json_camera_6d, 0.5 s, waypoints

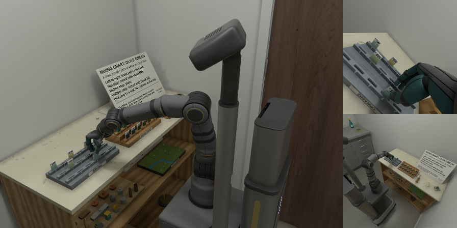R -317 151 1154, -7 86 51, -85 -31 41, 16, tips 13 25 104, 17 54 106, 4 54 105. Base. Camera 1535, -3 -89 -46
{"arm": {"position": [-0.317, 0.151, 1.154], "rotation": [-0.516, 0.410, -0.753, -0.854, -0.315, 0.414], "gripper": 0.016, "thumb": [0.013, 0.025, 0.104], "index": [0.017, 0.054, 0.106], "middle": [0.004, 0.054, 0.105]}, "base": [0.000, 0.000, 0.000]}

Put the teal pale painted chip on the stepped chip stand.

{"arm": {"position": [-0.316, 0.171, 1.165], "rotation": [-0.516, 0.409, -0.753, -0.854, -0.315, 0.414], "gripper": 0.015, "thumb": [0.013, 0.026, 0.104], "index": [0.017, 0.052, 0.105], "middle": [0.004, 0.054, 0.105]}, "base": [0.000, 0.000, 0.000]}
